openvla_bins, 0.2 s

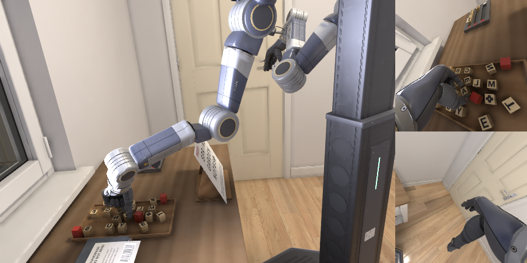R 348 -280 1287, 11 93 34, -46 -26 85, 96, tips 15 -12 123, 21 106 124, 4 106 125, -13 107 122, -28 104 102. L -219 248 884, 11 93 34, 56 23 -80, 13, tips 15 -27 124, 15 -67 126, 7 -43 74, -10 -40 66, -22 -39 59. Base. Camera 550, -10 -93 -34

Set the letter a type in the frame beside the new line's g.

128 128 128 128 128 128 255 128 128 128 128 128 128 128 128 128 128 128 128 128 128 128 129 132 130 128 128 128 34 128 128 128 128 128 128 128 128 128 128 128 128 128 128 128 128 128 128
